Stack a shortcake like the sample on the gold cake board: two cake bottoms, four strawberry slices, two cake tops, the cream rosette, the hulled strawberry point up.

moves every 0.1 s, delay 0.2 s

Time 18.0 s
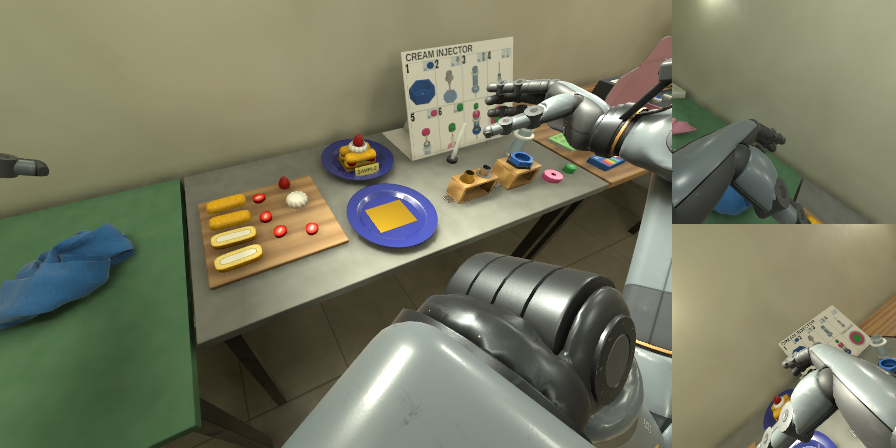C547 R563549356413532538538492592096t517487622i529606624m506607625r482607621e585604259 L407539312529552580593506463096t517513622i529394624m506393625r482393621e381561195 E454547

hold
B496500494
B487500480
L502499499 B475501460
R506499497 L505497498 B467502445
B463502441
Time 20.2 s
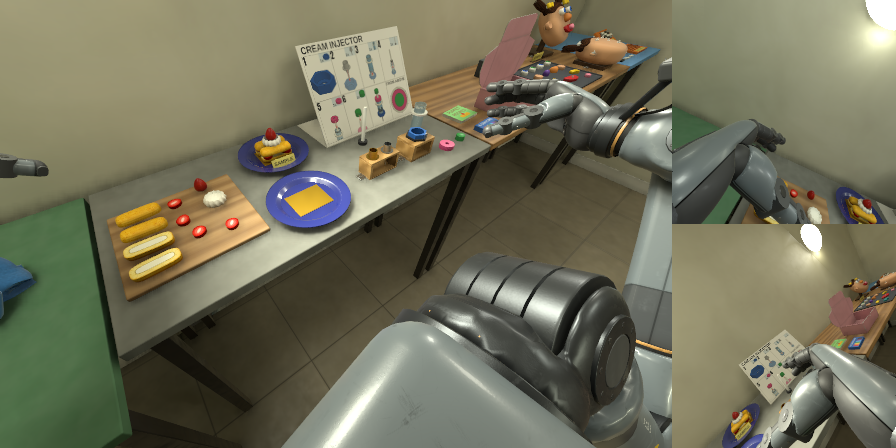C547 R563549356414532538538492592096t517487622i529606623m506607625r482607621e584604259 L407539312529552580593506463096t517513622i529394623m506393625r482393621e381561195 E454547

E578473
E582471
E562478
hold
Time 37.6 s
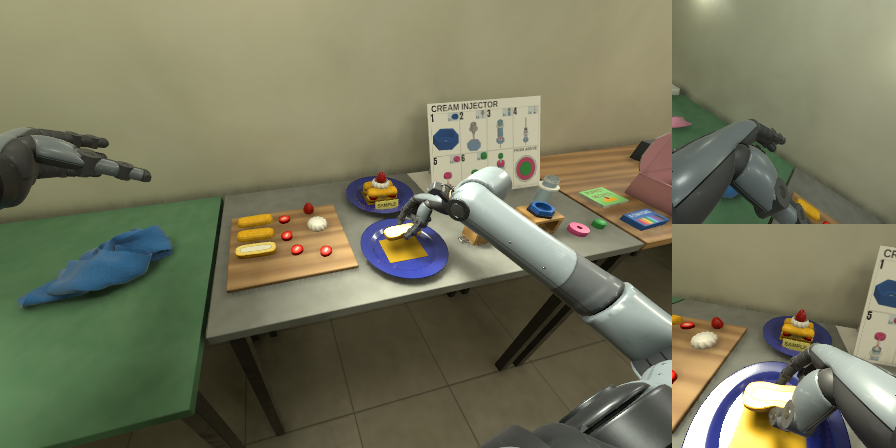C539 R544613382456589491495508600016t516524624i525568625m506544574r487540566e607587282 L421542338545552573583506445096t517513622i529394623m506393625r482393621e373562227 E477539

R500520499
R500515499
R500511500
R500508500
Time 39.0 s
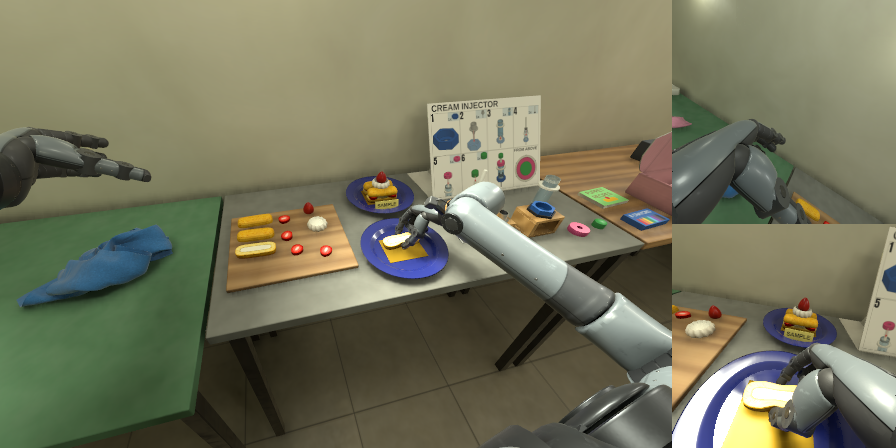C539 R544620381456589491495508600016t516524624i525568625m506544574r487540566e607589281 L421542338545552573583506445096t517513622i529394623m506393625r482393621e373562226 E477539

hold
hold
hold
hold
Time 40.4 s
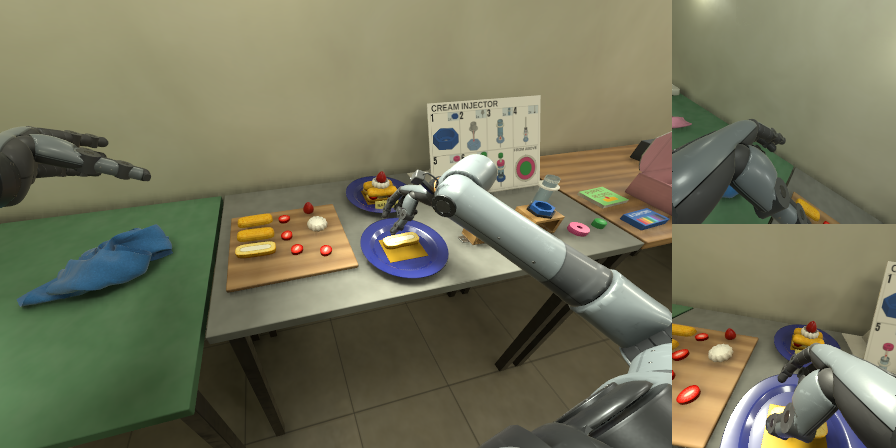C539 R532605380455589492496507600029t516515624i526577625m506544575r487540567e606585287 L421542338545552573583506445096t517513622i529394623m506393625r482393621e373562227 E477539

R452493495
R452495495
R451497496500501500500
R451498496
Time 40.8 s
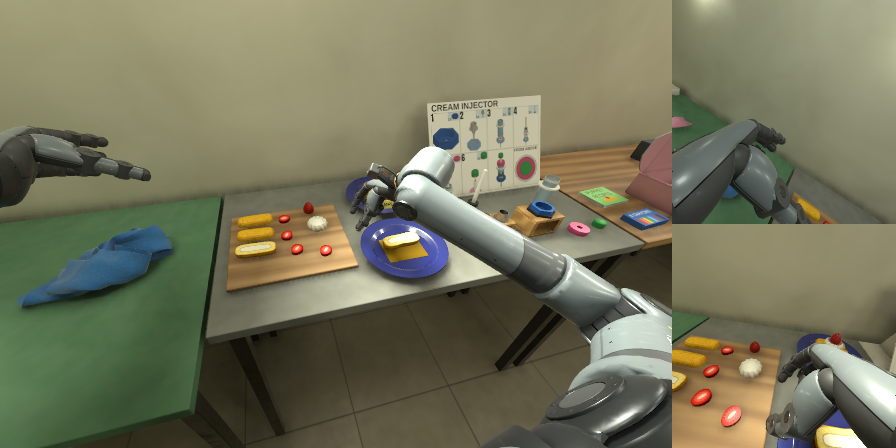C539 R510600378454589493497506600029t516515624i526577625m506544575r487540567e599586297 L421542338545552573583506445096t517513622i529394623m506393625r482393621e373562227 E477539

R451500495500501501500
R451501495
R451502495499501500500
R452504496
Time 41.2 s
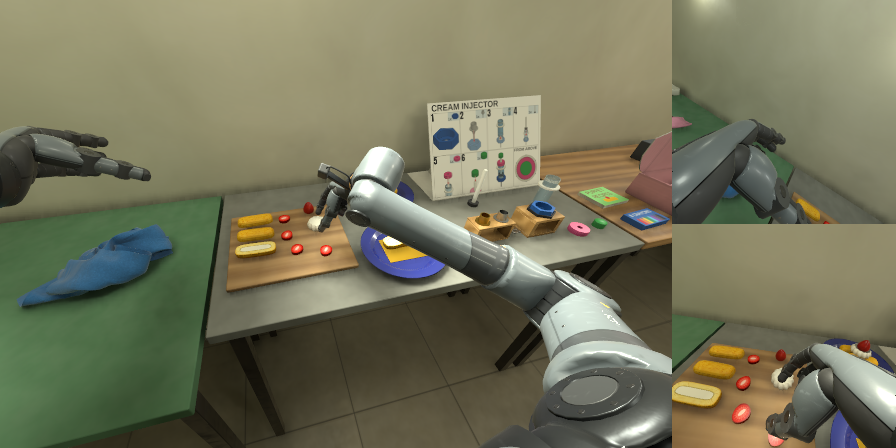C539 R489600377454589494498506600029t516515624i526577625m506544575r487540567e586589308 L421542338545552573583506445096t517513622i529394623m506393625r482393621e373562227 E477539

R452506496e463502515
R454508495500501501500e464501512
R462507496
R472507497
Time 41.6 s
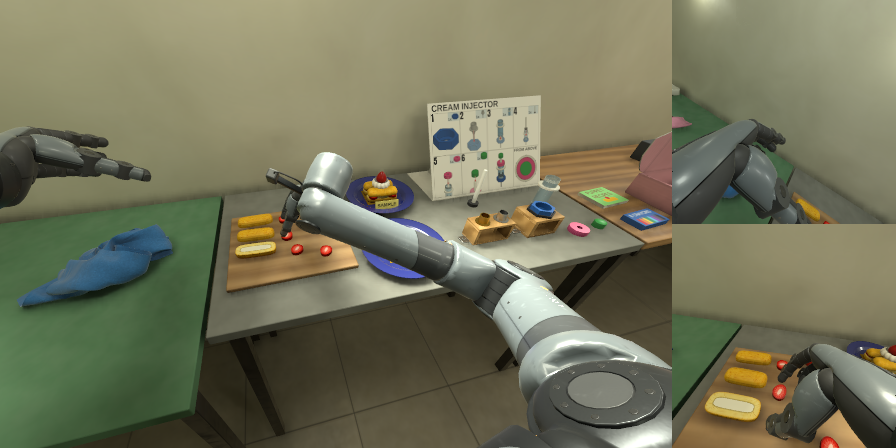C539 R467602375455589493499507600029t516515624i526577625m506544575r487540567e569591316 L421542338545552573583506445096t517513622i529394623m506393625r482393621e373562227 E477539

R485504498500500500500
hold
hold
hold
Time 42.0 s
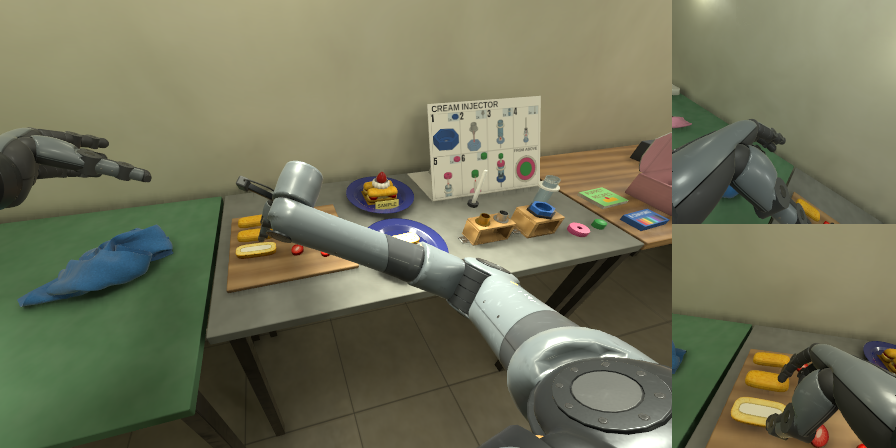C539 R457605374454589493500507600029t516515624i526577625m506544575r487540567e559592319 L421542338545552573583506445096t517513622i529394623m506393625r482393621e373562227 E477539

hold
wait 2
R500501500
hold
hold
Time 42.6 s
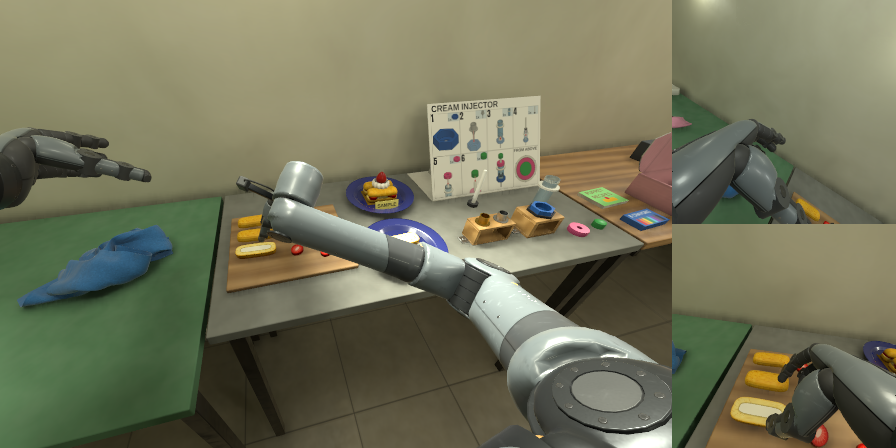C539 R457605374454589493500507600029t516515624i526577625m506544575r487540567e559592319 L421542338545552573583506445096t517513622i529394623m506393625r482393621e373562227 E477539

hold
R490510497
R481522494
R483529495500501500500
R491529497
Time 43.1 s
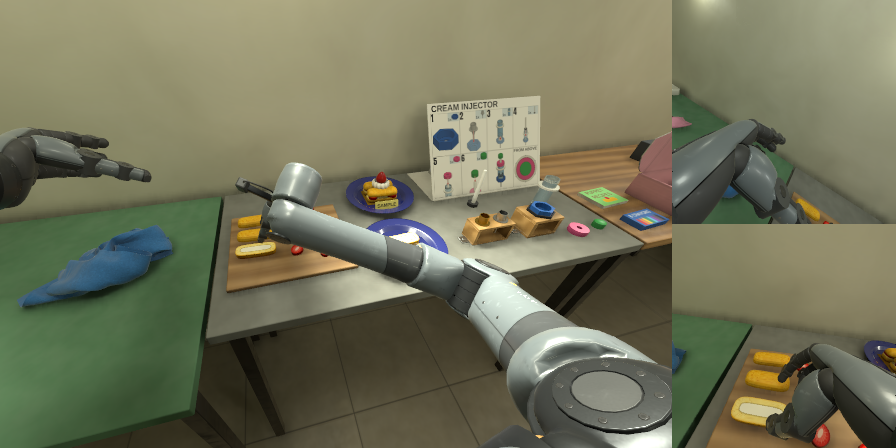C539 R455607373454589493500508600029t516515624i526577625m506544575r487540567e557593319 L421542338545552573583506445096t517513622i529394623m506393625r482393621e372562227 E477539

R497522499
R500513500
R501507500
hold
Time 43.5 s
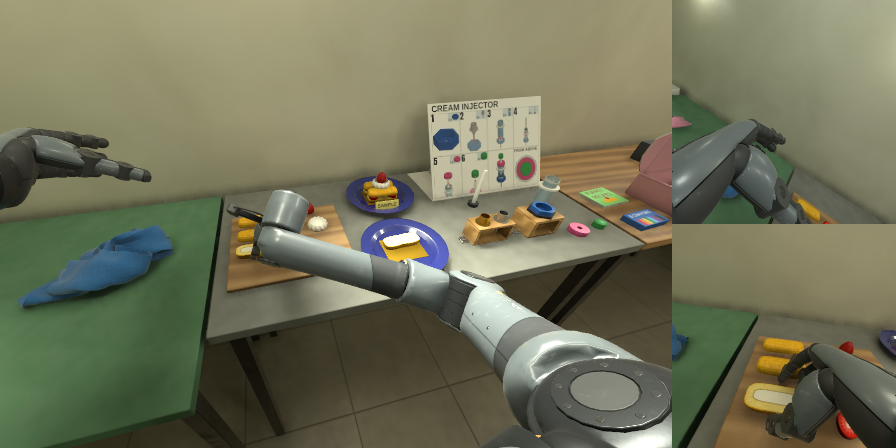C539 R450618372454589493501508600029t516515624i526577625m506544575r487540567e554597316 L421542338545552573583506445096t517513622i529394623m506393625r482393621e373562227 E477539

hold
Rt501504500i500497500
Rt501506500i500495500
Rt500506500
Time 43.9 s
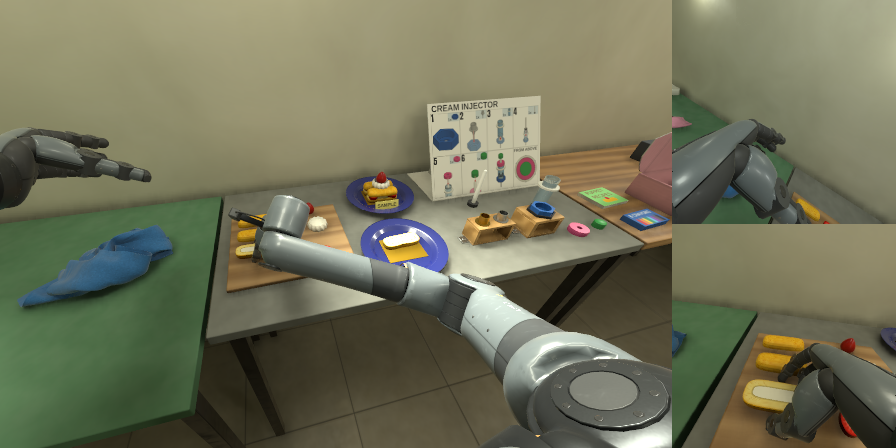C539 R450620372454589494501508600028t516516624i526576625m506544575r487540567e554598316 L421542338545552573583506445096t517513622i529394623m506393625r482393621e373562227 E477539

Rt500501500i500498500
Rt500501500i500499500m500500499r500500499
Ri500499500
hold
Rt500502500i500499500m500500499r500500499
R500499499i500498500
hold
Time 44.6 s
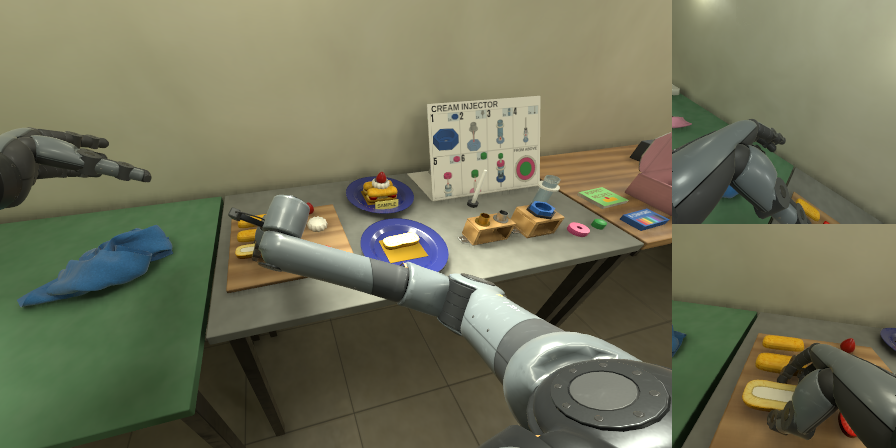C539 R450620372454589494501508600021t517520624i526572625m506544574r487540566e554598316 L421542338545552573583506445096t517513622i529394623m506393625r482393621e373562227 E477539

R500499500
Rt500502500i500498500
R500499500
R500499500
R500496500t500502500i500498500
R500487500e500493505
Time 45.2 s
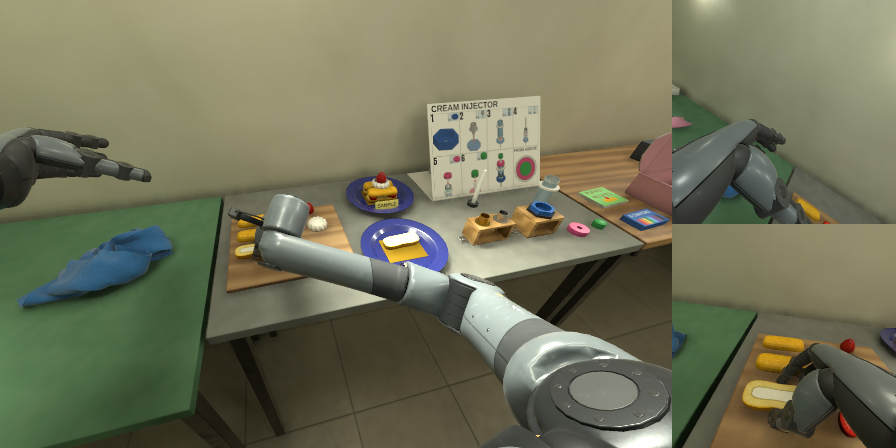C539 R450620372454589494501508600019t517522624i526570625m506544573r487540565e554598316 L421542338545552573583506445096t517513622i529394623m506393625r482393621e373562227 E477539

R500478500e500490508
R500476500t500502499i500498499
R500479500
R500487499i500498500
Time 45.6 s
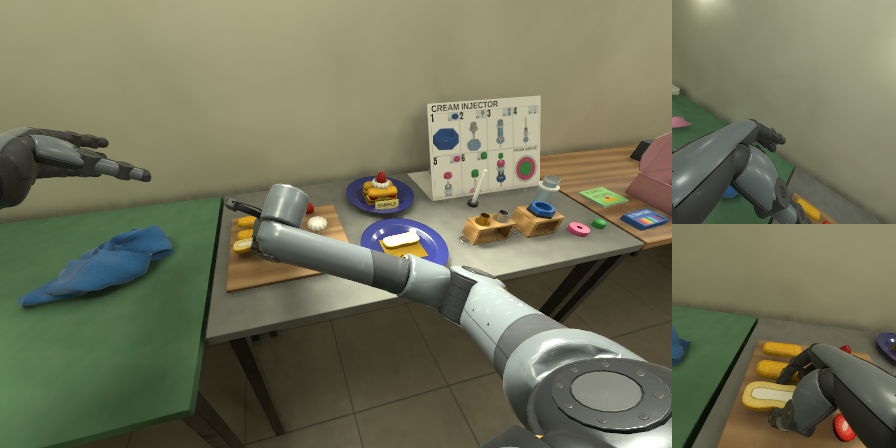C539 R450612372454589494501507600017t517523624i526569625m506544573r487540565e554594318 L421542338545552573583506445096t517513622i529394623m506393625r482393621e373562227 E477539

hold
hold
hold
R513497500
R527493499m500500501
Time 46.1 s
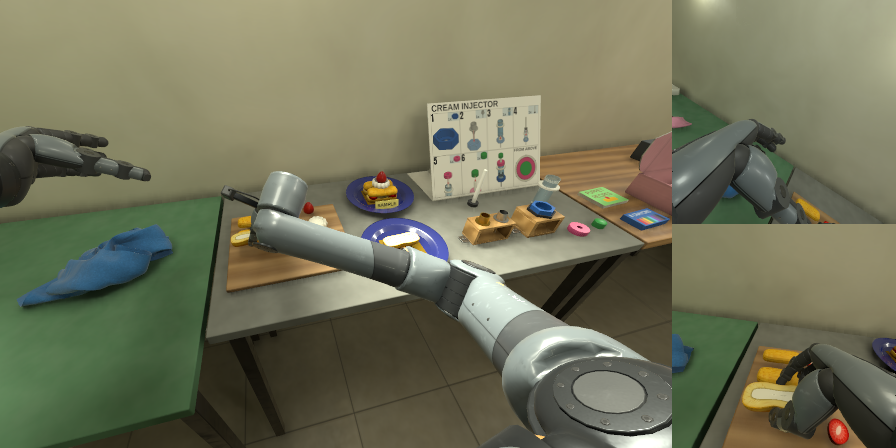C539 R450608372454589494501508600016t517524623i525569625m506544573r487540565e554593319 L421542338545552573583506445096t517513622i529394623m506393625r482393621e373562227 E477539

R539492499499499500500
R546492498
R549493498500499500500e543495487
R549494498
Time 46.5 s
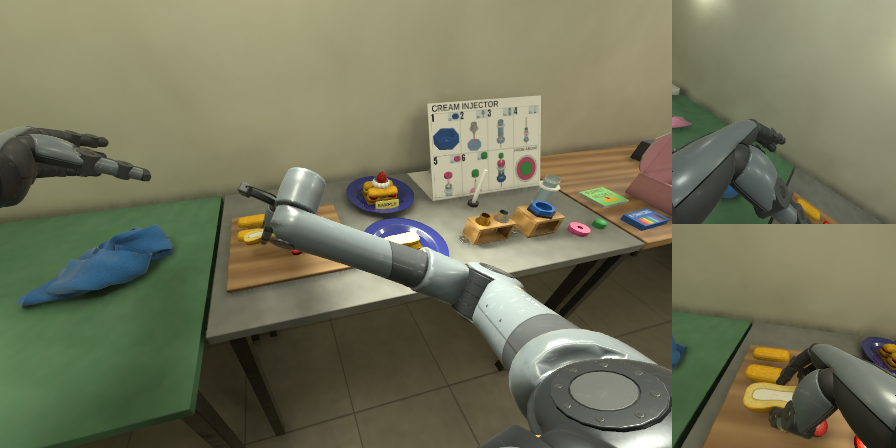C539 R461606371454589493500508600016t517524623i525569625m506544574r487540565e562593317 L421542338545552573583506445096t517513622i529394623m506393625r482393621e373562227 E477539

R549496498500499500500
R548498498
R548499499499499499500r500500501
R549500499
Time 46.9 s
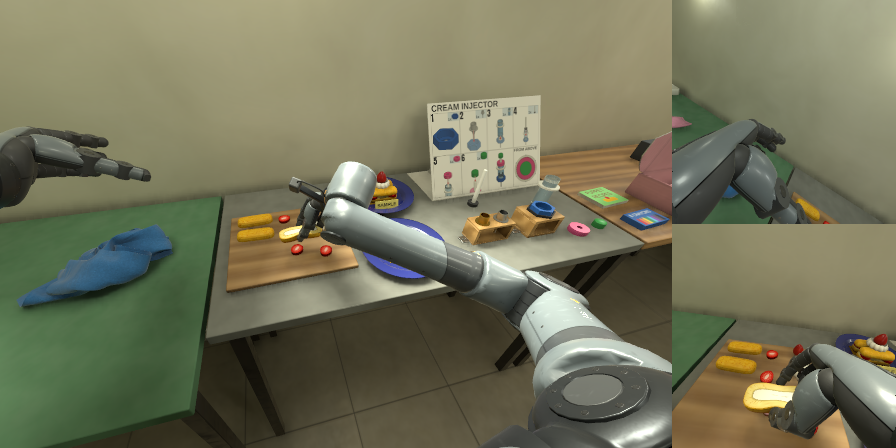C539 R482604371454588493499507600016t517524623i525569625m506544574r487540565e581592310 L421542338545552573583506445096t517513622i529394623m506393625r482393621e373562227 E477539

R549501498500499500500
R548503498500498500500
R548504499
R548505499
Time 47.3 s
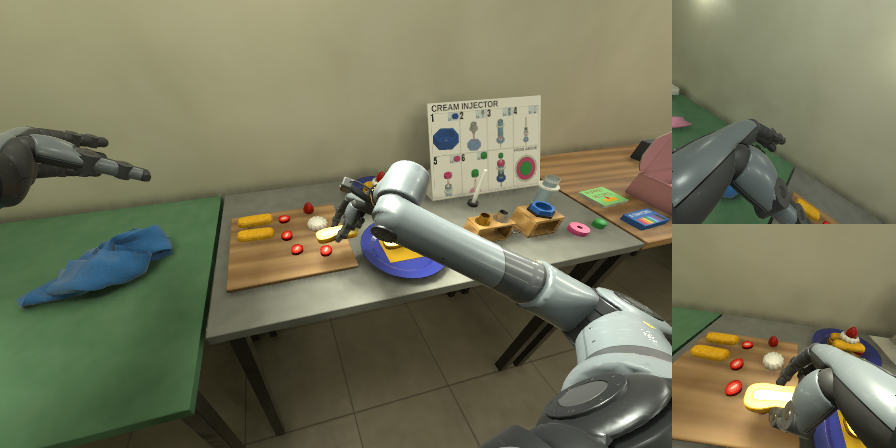C539 R504604370454588492498508600016t517524623i525569625m506544574r487540566e597588297 L421542338545552573583506445096t517513622i529394623m506393625r482393621e373562227 E477539

R548507499500499500500
R548509499
R547511499500499499500
R544513499
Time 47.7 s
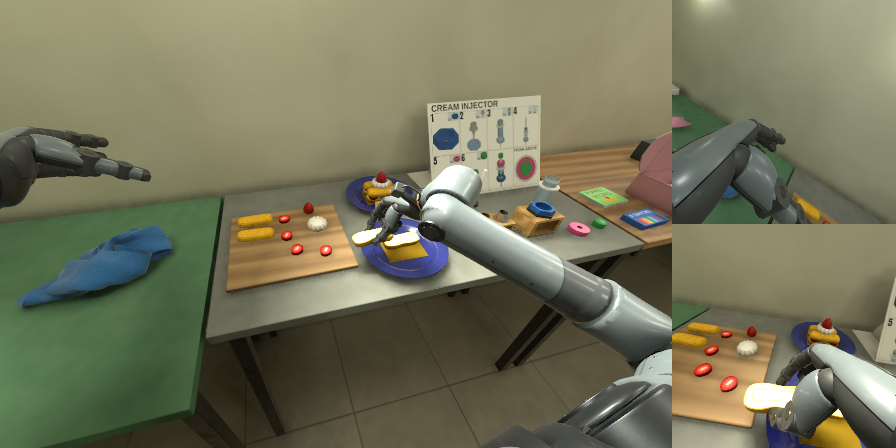C539 R528606369454588491496508600016t517524623i525569625m506544574r487540566e609586279 L421542338545552573583506445096t517513622i529394623m506393625r482393621e373562227 E477539

R536512499
R526510499
R513506499
hold
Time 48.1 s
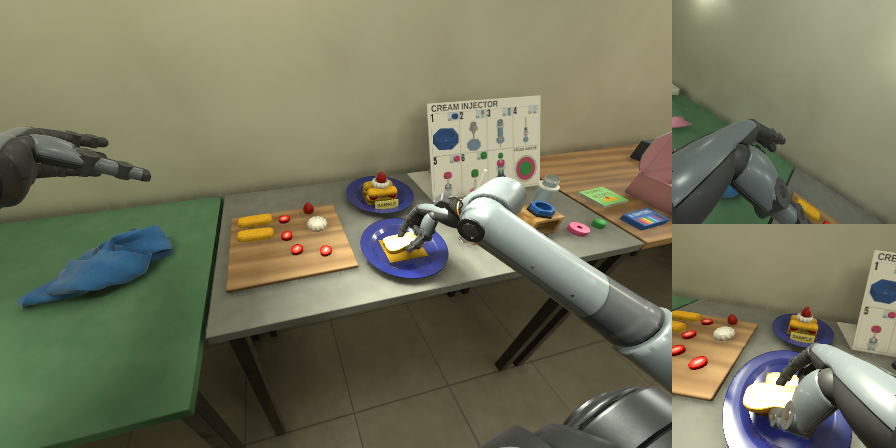C539 R544611368454589491495507600016t517524623i525568625m506544574r487540566e611587271 L421542338545552573583506445096t517513622i529394623m506393625r482393621e372562227 E477539

hold
hold
hold
R500511500
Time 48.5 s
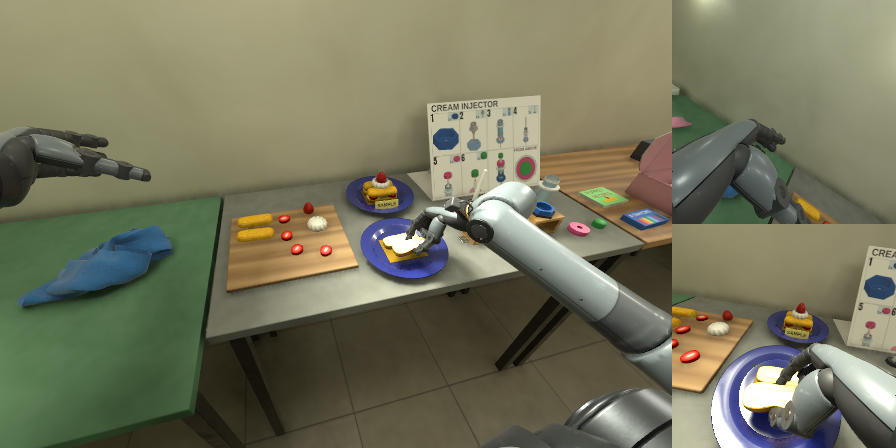C539 R548612368455589491495508600016t517524623i525569625m506544574r487540566e612587269 L421542338545552573583506445096t517513622i529394623m506393625r482393621e373562227 E477539

R500521500
R500519500
R500512500t500501500
R500506500t500499501i500501500
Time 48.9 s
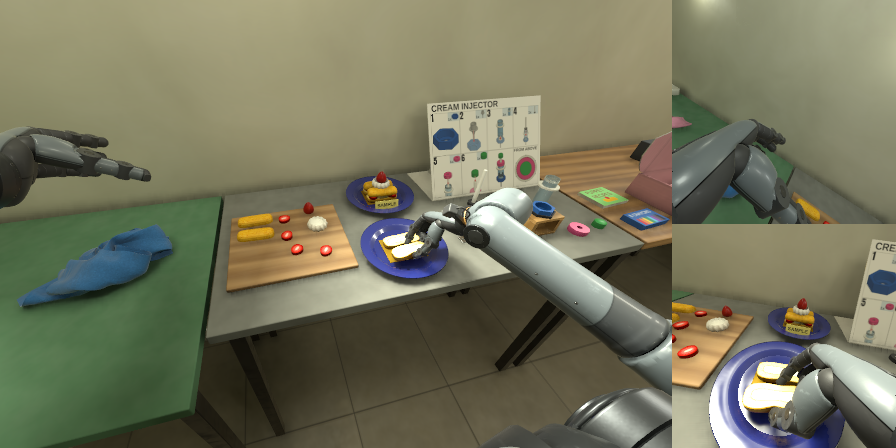C539 R548618368455589491495508600016t517524623i525568625m506544574r487540566e611589268 L421542338545552573583506445096t517513622i529394623m506393625r482393621e373562227 E477539

Rt500496501i500504500
Rt500495500i500506500m500500501
hold
hold
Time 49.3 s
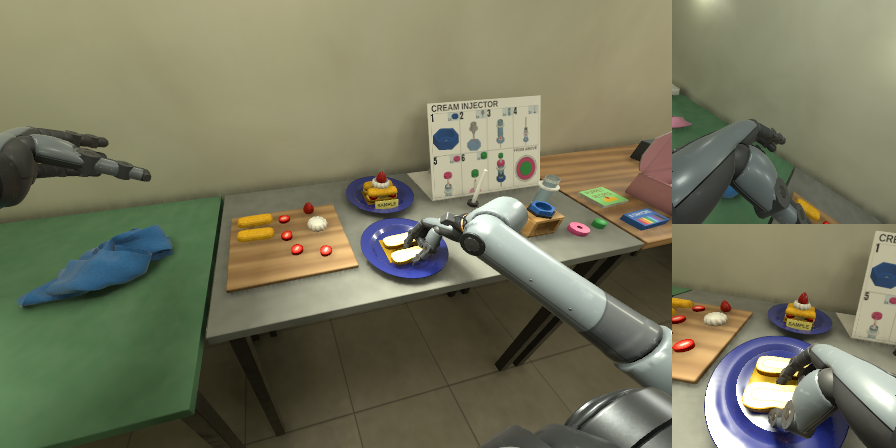C539 R548620368455589491495508600018t516522624i526570625m506544574r487540566e611589268 L421542338545552573583506445096t517513622i529394623m506393625r482393621e373562227 E477539

hold
hold
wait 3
R500499499503500501500
R500498499508500502500
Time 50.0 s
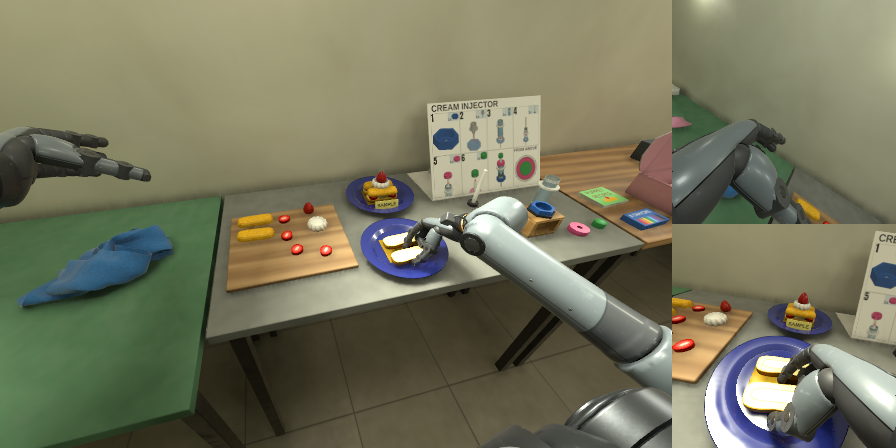C539 R548620368455589491495508600024t516518623i526574625m506544575r487540566e611589268 L421542338545552573583506445096t517513622i529394623m506393625r482393621e373562227 E477539

R500498498511500503500
R501497497513500504500
R501497497514500504500
R501497497513500503500
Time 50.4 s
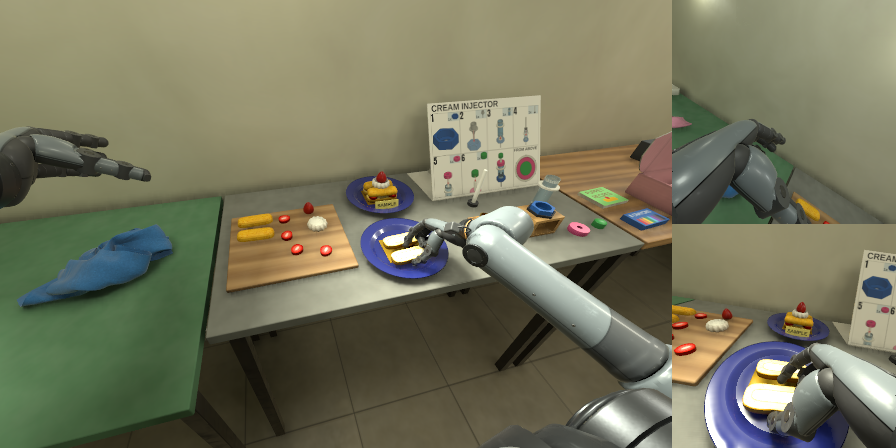C539 R548619368451587504495492600024t516518623i526575625m506544575r487540566e610594260 L421542338545552573583506445096t517513622i529394623m506393625r482393621e373562227 E477539

R500498498511500503500
R500499499508500502500
R499499502
R498500506501500501500
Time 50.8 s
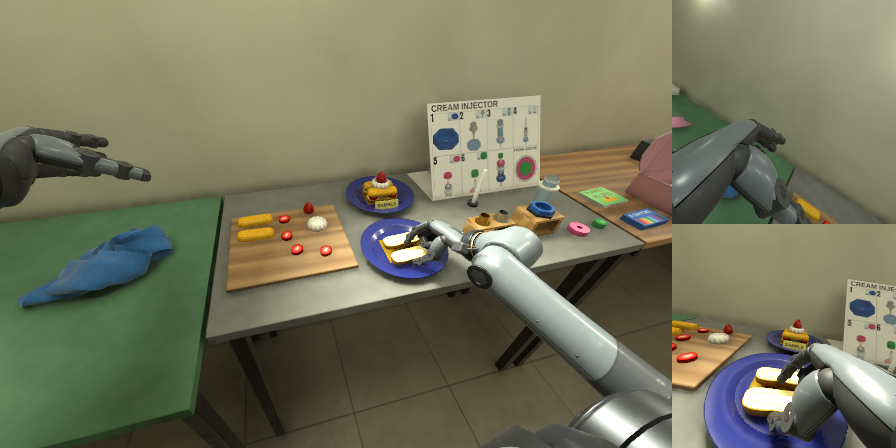C539 R548618368448584518496477597024t516518623i526575625m506544575r487540566e608598254 L421542338545552573583506445096t517513622i529394623m506393625r482393621e373562227 E477539

R498500508
R498500508
R498500508
R498500507
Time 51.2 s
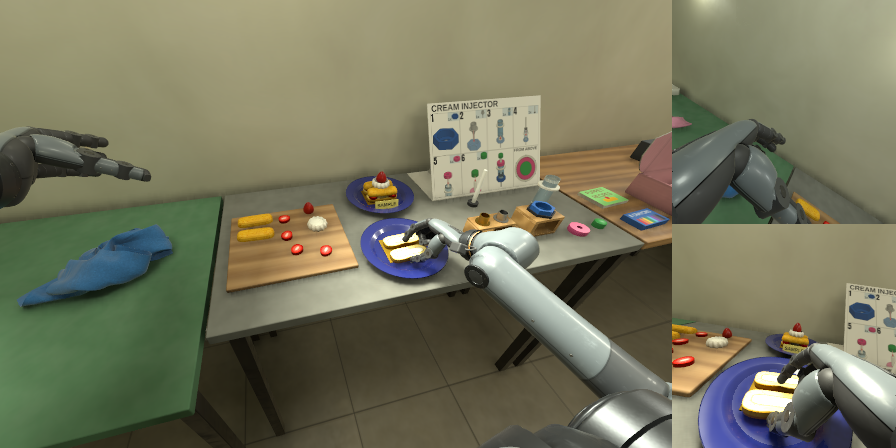C539 R547618370447583519496475597025t516518623i526575625m506544575r487540566e607599254 L421542338545552573583506445096t517513622i529394623m506393625r482393621e373562227 E477539

R500499502
R501498497
hold
R500499499
